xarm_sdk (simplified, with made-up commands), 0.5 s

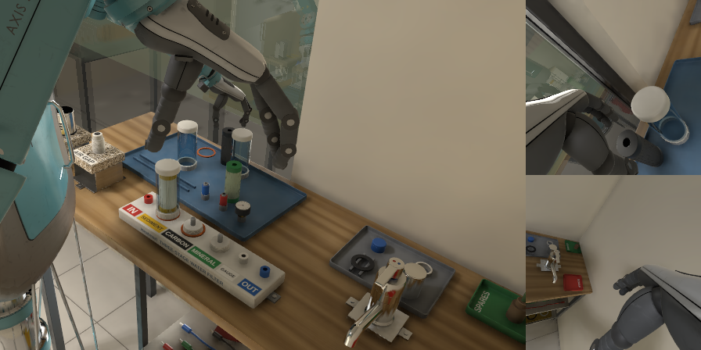R 418 -302 544, 0 0 -100, 100 -1 0, 96, tips 15 -12 123, 21 106 124, 4 106 125. L 436 556 140, 0 0 -100, -94 -34 0, 64, tips 15 -7 125, 24 -86 126, 6 -86 125. Base. Camera 425 -706 771, 8 84 -53, 99 -3 10
right.set_servo_cartesian([418.0, -302.0, 544.1, 179.9, 0.1, 89.6])
right.set_gripper_position(850)
right.move_thumb(15.0, -12.0, 123.1)
right.move_index(21.2, 105.6, 124.2)
right.move_middle(4.0, 106.3, 125.3)
left.set_servo_cartesian([435.7, 556.1, 139.9, -180.0, 0.2, -69.9])
left.set_gripper_position(563)
left.move_thumb(15.0, -7.3, 124.7)
left.move_index(23.9, -85.5, 125.6)
left.move_middle(6.4, -86.2, 125.0)
base.move(0.0, 0.0, 0.0)

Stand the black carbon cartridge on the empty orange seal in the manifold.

right.set_servo_cartesian([418.1, -302.0, 543.8, 179.9, 0.1, 89.5])
left.set_servo_cartesian([434.8, 555.4, 112.8, -180.0, 0.3, -69.9])
left.set_gripper_position(426)
left.move_thumb(15.0, -13.7, 124.7)
left.move_index(23.9, -76.0, 125.6)
left.move_middle(6.3, -76.5, 125.1)
